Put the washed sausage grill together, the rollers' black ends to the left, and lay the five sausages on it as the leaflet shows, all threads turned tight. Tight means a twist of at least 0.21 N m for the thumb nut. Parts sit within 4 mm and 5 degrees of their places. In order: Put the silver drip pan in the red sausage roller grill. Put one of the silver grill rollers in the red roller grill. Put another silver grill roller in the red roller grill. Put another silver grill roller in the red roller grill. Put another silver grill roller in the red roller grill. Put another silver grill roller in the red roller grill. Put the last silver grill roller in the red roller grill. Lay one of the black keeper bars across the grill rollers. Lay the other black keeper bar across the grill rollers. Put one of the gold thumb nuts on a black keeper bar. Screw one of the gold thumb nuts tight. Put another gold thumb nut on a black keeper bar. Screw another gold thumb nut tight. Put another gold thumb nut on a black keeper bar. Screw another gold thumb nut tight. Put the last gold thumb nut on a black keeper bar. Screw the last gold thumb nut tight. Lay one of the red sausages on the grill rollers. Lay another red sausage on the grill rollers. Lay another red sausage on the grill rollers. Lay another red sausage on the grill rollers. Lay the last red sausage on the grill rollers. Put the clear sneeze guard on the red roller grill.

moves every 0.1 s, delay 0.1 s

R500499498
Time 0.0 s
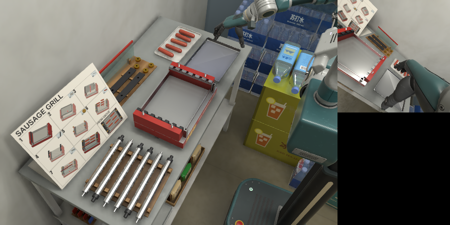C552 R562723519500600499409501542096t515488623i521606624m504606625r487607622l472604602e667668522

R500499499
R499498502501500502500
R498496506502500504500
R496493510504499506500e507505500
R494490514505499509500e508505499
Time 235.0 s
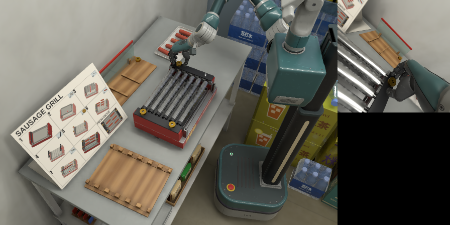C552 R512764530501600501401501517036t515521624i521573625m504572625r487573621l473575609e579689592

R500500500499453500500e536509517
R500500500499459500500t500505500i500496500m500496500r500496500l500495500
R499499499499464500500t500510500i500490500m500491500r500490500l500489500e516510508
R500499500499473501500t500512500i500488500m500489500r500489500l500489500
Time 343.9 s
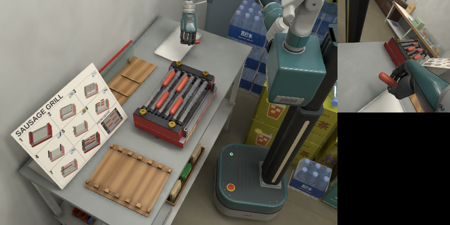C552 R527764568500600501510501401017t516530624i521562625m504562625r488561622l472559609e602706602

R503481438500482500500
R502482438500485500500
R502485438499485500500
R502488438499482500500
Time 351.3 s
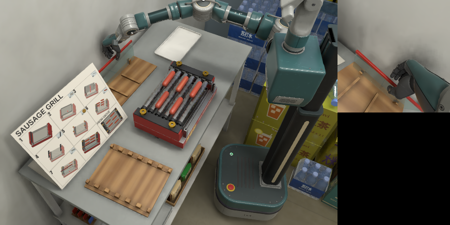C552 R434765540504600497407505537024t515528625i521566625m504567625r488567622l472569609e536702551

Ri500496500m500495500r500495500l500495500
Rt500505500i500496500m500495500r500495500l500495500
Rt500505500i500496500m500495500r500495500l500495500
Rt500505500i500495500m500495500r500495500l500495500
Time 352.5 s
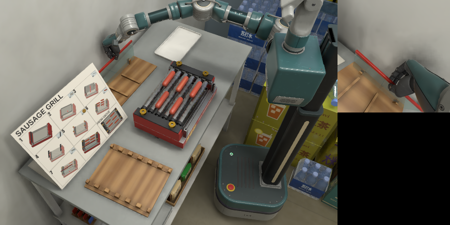C552 R434765540504600497407505537004t515535624i521555625m504553624r487550622l472552609e536702551

Rr501497498
Ri499489496m501496498r501495498
Rr501496498
hold
Rm500496498
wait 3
R502498499
hold
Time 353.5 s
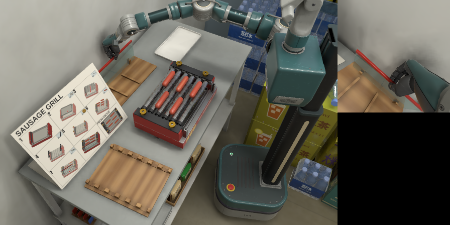C552 R434765540504600497407505537002t515537624i520555625m504553624r488550622l472552609e536702551

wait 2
R502495499
R502490499
R502483498
R502478498
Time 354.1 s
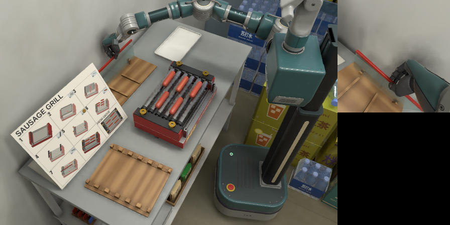C552 R434763540504600497407505537002t515537624i520555625m504553624r488550622l472552609e537701551

R505474496
R511473492
R523474484
R533475476t501517494r500499499
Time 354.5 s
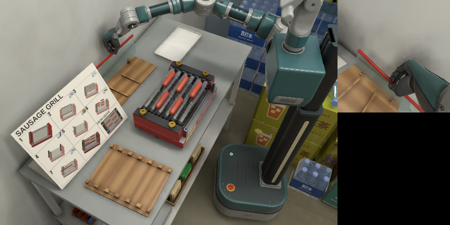C552 R436755538504600497407505537002t516537624i520555625m504553624r488549621l472552609e538696553

R541476470501499500500
R545476467
R546477467501499500500e518473512
R546477467e517474508
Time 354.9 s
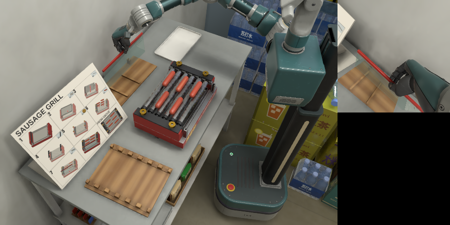C552 R453744527503600498407504536002t516537624i520555625m504553624r488550621l472552609e548682562

R546477466e515476505
R546477466501499499500e514478503
R546477466e513479500
R546478466e512480498
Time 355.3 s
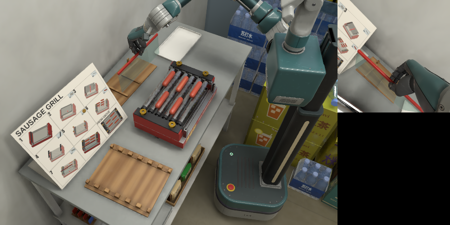C552 R469737516503600499407503536002t516537624i520555625m504553624r488550621l472552609e553674564

R546481466501499500500e510481496
R546485466e508482494
R546491466t500517493r500499500e506484491
R546495466
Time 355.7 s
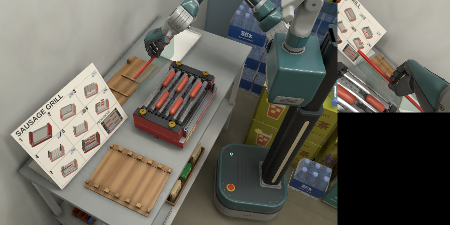C552 R490729502502600501406501535002t516537624i520555625m504553624r488550621l472552609e558664562

R546498466501499499500
R546498466
R546499466501499500500
R546499466501499500500e500483477
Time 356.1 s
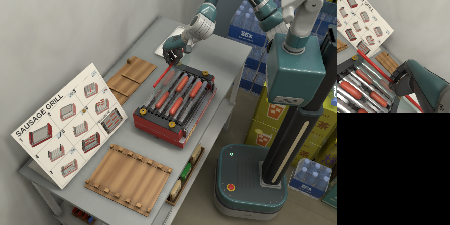C552 R506728491502600502406501534002t515537624i520555625m504553624r487550622l472552609e559660558

R546499466e500482473
R544501467e499484471
R540508471501499500500e496489471
R533515476e494494472
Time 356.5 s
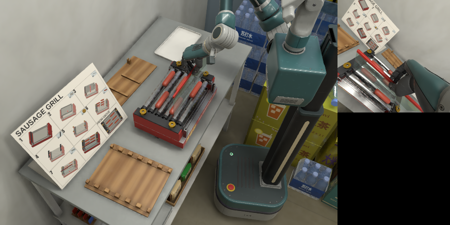C552 R524728478501600503406500533002t515537624i520555625m504553624r487550622l472552609e559653547

R521517484e493499479
R511515491
R504508497
R502503499500500499500
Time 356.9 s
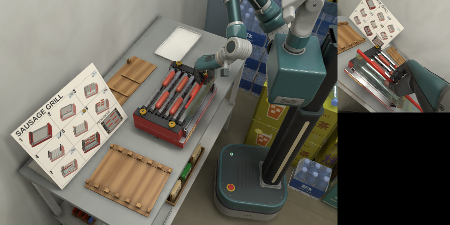C552 R534735472501600504406500533002t515537624i520555625m504553624r487550622l472552609e556652537

hold
hold
hold
hold
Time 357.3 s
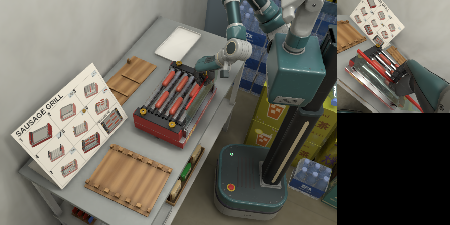C552 R534735472502600504406501533002t515537624i520555625m504553624r487550622l472552609e556652537

Rt500516494r500497499
R500500499
hold
hold
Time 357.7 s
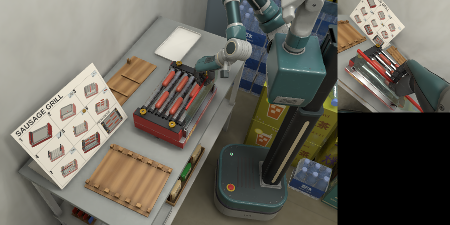C552 R534735472502600504406501533002t515537624i520555625m504553624r487550622l472552609e556652537

hold
R502503499500499501500
R503506499501498502500
R503508500501497503500
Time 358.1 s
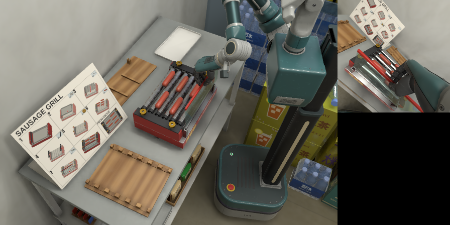C552 R534736472501600504405500532002t515537624i520555625m504553624r487550622l472552609e555652537

R502507500501497503500
R502505500
hold
hold
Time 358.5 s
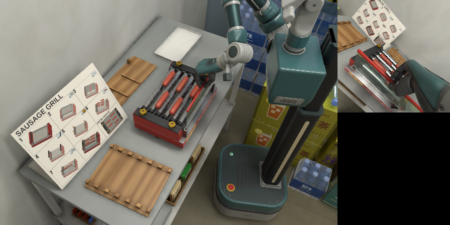C552 R534739472498600505404497529002t515537624i520555625m504553624r487550622l472552609e555653536

hold
R501500499
R500502499501500501500
R500504499
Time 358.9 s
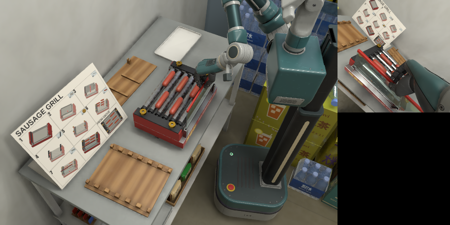C552 R534739472498600505404497529002t515537624i520555625m504553624r487550622l472552609e555653536

R501506499
R501505497t499516494i500488495
R500504496
R500504497499500501500
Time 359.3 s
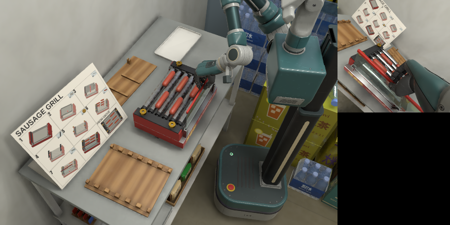C552 R534741472497600506404496529002t515537624i521555625m504553624r487550622l472552609e554653535

R501505499i499489496
R501506500499500501500
R501505500
hold
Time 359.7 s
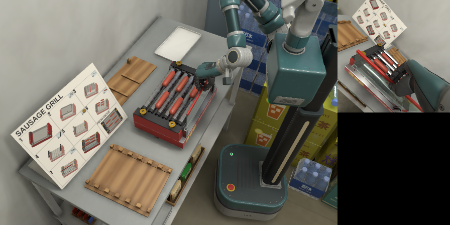C552 R534744472496600504404495529002t515537624i521555626m504553624r487550622l472552609e552655534

R501500499499500500500
R501500499
hold
hold
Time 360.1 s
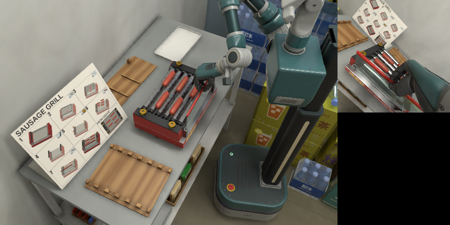C552 R534744472496600503404496529002t515537624i521555626m504553624r487550622l472552609e552655534

hold
R501496499
R501492499
R501488499
R501487499
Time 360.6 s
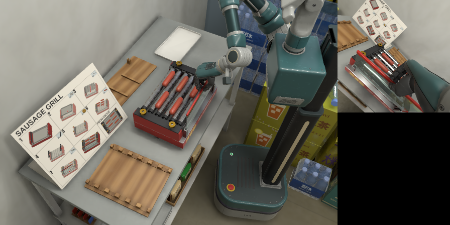C552 R534743472497600503404496529002t515537624i521555626m504553624r487550622l472552609e553655535

R501486498
R501487498
R502492499499500501500
R502498500e503497503
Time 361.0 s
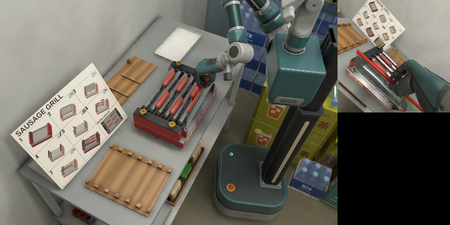C552 R534738472496600503404496529002t515537624i521555626m504553624r487550622l472552609e555653537

R502502500498501501500e502499502
R502503500e500500502
R502502500499501500500e499502502
Re499501501
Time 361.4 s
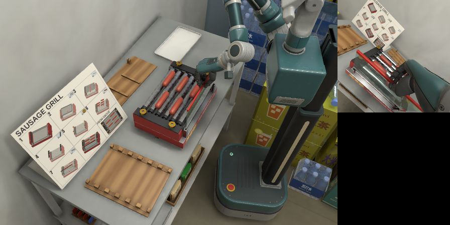C552 R534738472495600501405495530002t515537624i521555626m504553624r487550622l472552609e556652538

hold
hold
R500500498501500500500
R500500498502500499500
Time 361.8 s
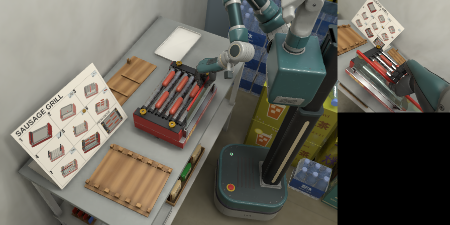C552 R534738472495600501405496530002t515537624i521555626m504553624r487550622l472552609e555652538

R500500498502500499500
R501500499502500499500
R501500499502500500500
hold
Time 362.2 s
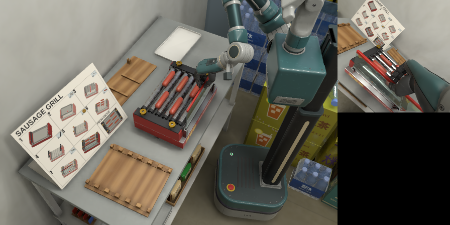C552 R534739472497600503405496530002t515537624i521555626m504553624r487550622l472552609e555652537

hold
hold
R501500500500500499500
hold
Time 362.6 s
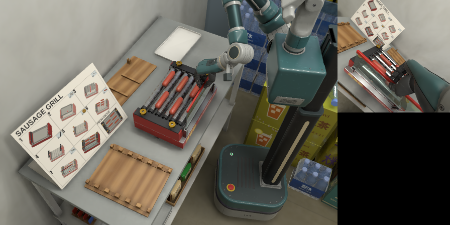C552 R534739472496600504405495530002t515537624i521555626m504553624r487550622l472552609e555652536

R501502500
R501505499
R501506498
R500505497
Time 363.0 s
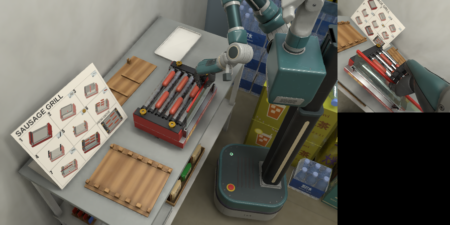C552 R534740473497600504405496530002t515537624i521555626m504553624r487550622l472552609e554653536

R500503497
R500502497
hold
hold
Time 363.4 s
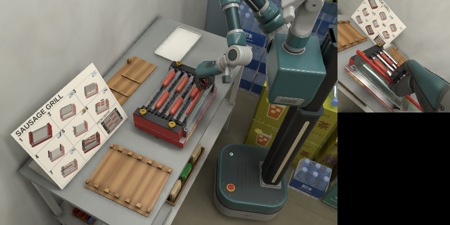C552 R534742472498600504405496530002t515537624i521555626m504553624r487550622l472552609e553654535

R501499498
hold
Rt499515494i499488495m500497499r501497498
R501500499500501500500
R500500498499501500500
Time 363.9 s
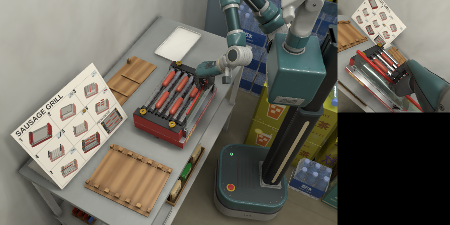C552 R534742472497600504405496530002t515537624i521555626m504553624r487550622l472552609e553654534

R501501498
R501503499
R502505500499500501500
R502505500
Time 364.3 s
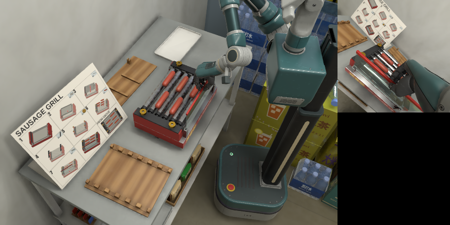C552 R534743471498600503405497531002t515537624i521554625m504553624r487550621l472552609e553654534

R502503500
R501501500
hold
hold
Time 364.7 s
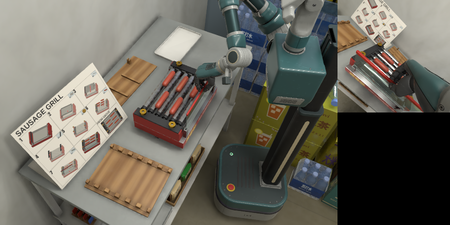C552 R534744472497600502405496531002t515536624i521554625m504553624r487550621l472552609e552655534

hold
R501504499499500500500
R501509499
R502515501499500500500
R502518501499500501500
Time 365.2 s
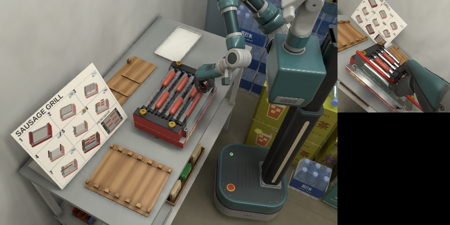C552 R534748472497600501405497531002t515536624i521554625m504553624r487550621l472552609e550657534

R502517501e493507495
R501514500499500501500e495505495
R501509499
R501506499t500512496i500492497r501498499
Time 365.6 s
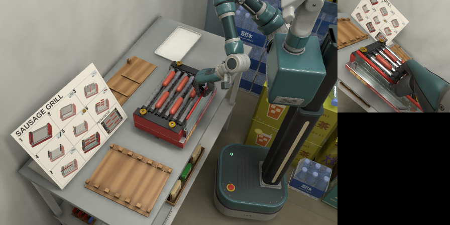C552 R534753473496600499405496531002t515536624i521554625m504553624r487550621l472552609e548659532

Rt500504499i500497499m500499500r500499500
Rt500499500i500501500m500501500r500501500l500501500
Rt500499500m500502500r500501500l500502500
Rt500498500i500502500m500502500r500502500l500503500
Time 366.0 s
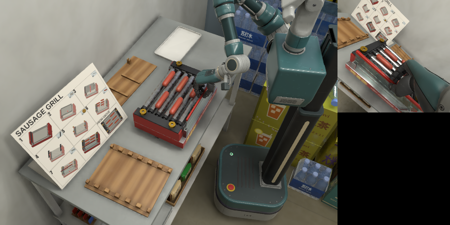C552 R534754473496600499405496531005t515535624i521556626m504553625r487550622l472552609e548659532

Rt500498500i500502500m500503500r500503500l500503500
Rt500494500i500508500m500508500r500507500l500506500
Rt500493500i500509500m500511500r500515501l500511500
Rt500495500m500509501r500512500
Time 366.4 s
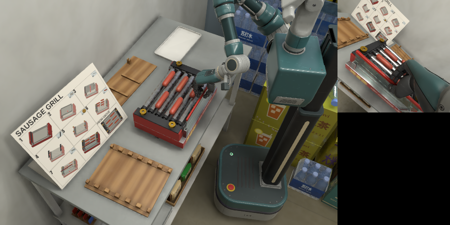C552 R534754473496600499405496531017t515530624i521562626m504561624r487558622l472559609e548659532

Rr500508500l500507500
Rr500503499l500505500
hold
Rr500501500
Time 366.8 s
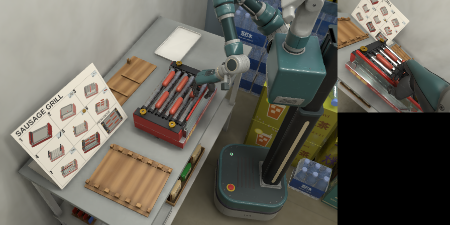C552 R534754473496600499405496531024t515527624i521566626m504566625r487567621l472568609e548659532

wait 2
R501497499
R501492499
R501484499
R501477499t500497500i500503500m500503500r500503500l500503500
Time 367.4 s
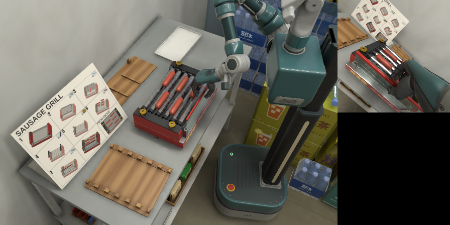C552 R534753473496600499405496531024t515527624i521566626m504566625r487567622l472568609e548659532

R501469498t500492500i500509500m500509500r500508500l500509500
R501463499t500486500i500514500m500513500r500513500l500512500
R501459499t500483500i500517500m500517500r500515500l500517500
R501460499t500482500i500517500m500516500r500517500l500516498e520485515
